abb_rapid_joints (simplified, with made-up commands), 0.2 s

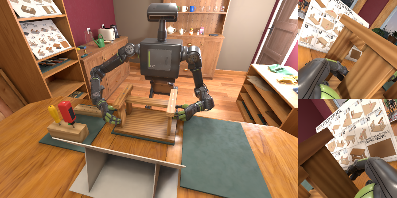R joints 28 56 -46 97 144 -25 -15, 488 -142 863, -5 96 -29, 99 9 11, 74, tips 15 2 125, 24 91 125, 6 91 125, -10 40 66, -21 39 59. L joints -11 19 13 119 90 -63 13, 374 140 863, -5 -96 -28, -99 8 -11, 80, tips 15 2 125, 24 -93 126, 6 -93 126, -10 -40 66, -21 -39 60. Torso joints 348. Base. Camera 1055 164 1397, -81 -20 -56, -24 97 0
T_ROB_R: MoveAbsJ [27.9,56.0,-46.4,97.4,144.3,-24.7,-15.1], v10, fine, tool0;
T_ROB_R: g_MoveTo 73.8;
T_ROB_R: Set_thumb [15.1,2.1,124.7];
T_ROB_R: Set_index [23.6,90.9,125.3];
T_ROB_R: Set_middle [6.4,90.8,125.1];
T_ROB_R: Set_ring [-9.9,39.9,65.7];
T_ROB_R: Set_little [-21.5,38.9,59.4];
T_ROB_L: MoveAbsJ [-11.4,19.0,12.5,119.4,90.0,-63.1,13.0], v10, fine, tool0;
T_ROB_L: g_MoveTo 80.1;
T_ROB_L: Set_thumb [15.1,2.2,124.6];
T_ROB_L: Set_index [23.7,-92.6,125.7];
T_ROB_L: Set_middle [6.1,-93.0,125.6];
T_ROB_L: Set_ring [-10.2,-40.0,66.3];
T_ROB_L: Set_little [-21.4,-38.5,60.3];
Set_torso [347.9];
Set_base [0.0,0.0,0.0];

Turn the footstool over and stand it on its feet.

T_ROB_R: MoveAbsJ [27.9,56.1,-46.4,97.6,144.2,-24.6,-15.0], v10, fine, tool0;
T_ROB_R: g_MoveTo 75.8;
T_ROB_R: Set_thumb [15.2,1.2,124.2];
T_ROB_R: Set_index [23.6,92.1,125.4];
T_ROB_R: Set_middle [6.4,91.8,125.1];
T_ROB_R: Set_ring [-10.1,40.0,66.2];
T_ROB_R: Set_little [-21.2,38.9,59.3];
T_ROB_L: MoveAbsJ [-11.5,19.0,12.5,119.4,90.0,-63.0,12.9], v10, fine, tool0;
T_ROB_L: g_MoveTo 76.6;
T_ROB_L: Set_thumb [15.1,-1.9,125.1];
T_ROB_L: Set_index [23.7,-91.6,125.7];
T_ROB_L: Set_middle [6.1,-90.9,125.6];
T_ROB_L: Set_ring [-10.2,-40.0,65.8];
T_ROB_L: Set_little [-20.8,-38.4,60.3];
